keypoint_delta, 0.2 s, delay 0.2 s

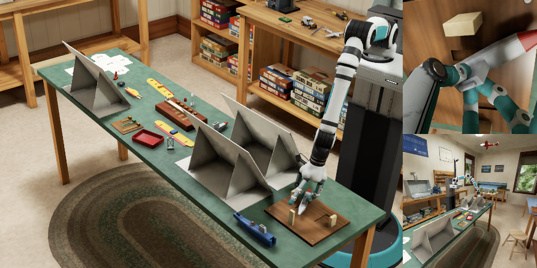R 407 1336 1680, -20 97 -14, 90 12 -42, 9, tips 0 -11 146, 110 -36 131, 7 11 145, -6 11 146, -108 -35 133. Base. Camera 1395, 0 53 85, 100 0 0

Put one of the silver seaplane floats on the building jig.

R499488498509502506490499508t500523484i490503507m488482486r512481485l509503506
